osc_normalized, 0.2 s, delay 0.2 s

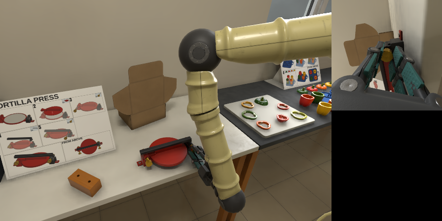R 546 -383 42, 45 -90 0, 39 19 -90, 22. Base. Camera 637 212 621, 6 -85 -53, -100 -7 0

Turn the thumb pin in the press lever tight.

[0.000, 0.000, 0.000, 0.000, 0.000, 0.000, 0.35, 0.000, 0.000, 0.000]
